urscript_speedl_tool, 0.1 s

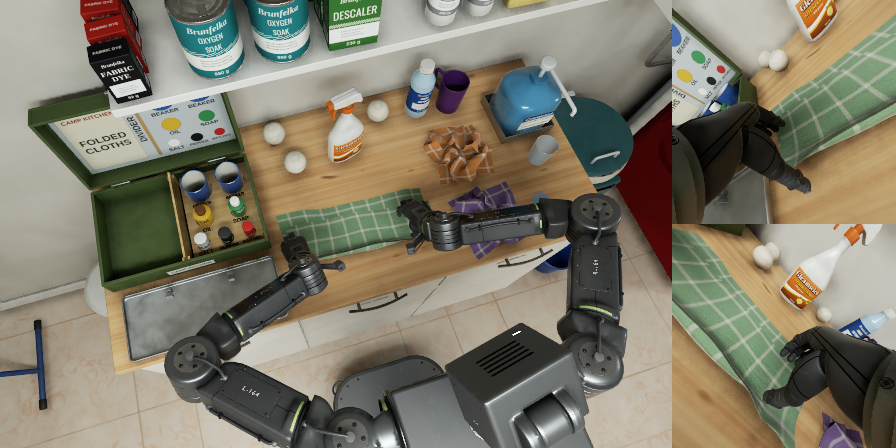R 197 1123 444, -1 100 3, -42 -3 91, 52, tips 13 7 105, 18 72 106, 3 72 105, -11 72 102, -24 74 92. L -77 1136 360, -1 100 3, 37 3 -93, 78, tips 13 6 105, 18 -85 106, 3 -85 106, -11 -84 102, -23 -84 88. Base. Camera 2077, 1 93 37, 100 -1 0

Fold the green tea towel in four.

speedl(in_tool([-0.071, -0.018, -0.099, 0.00, 0.00, 0.00]), a=5) # right
rq_move(88) # right
set_thumb([0.000, 0.000, 0.000]) # right
set_index([0.000, 0.000, 0.000]) # right
set_middle([0.000, 0.000, 0.000]) # right
set_ring([0.000, 0.000, 0.000]) # right
set_little([0.000, 0.000, 0.000]) # right
speedl(in_tool([0.009, -0.002, -0.079, -0.10, 0.03, 0.27]), a=5) # left
rq_move(0) # left
set_thumb([0.000, 0.000, 0.000]) # left
set_index([0.000, 0.000, 0.000]) # left
set_middle([0.000, 0.000, 0.000]) # left
set_ring([0.000, 0.000, 0.000]) # left
set_little([0.000, 0.000, 0.000]) # left
set_base([0.000, 0.000, 0.00])
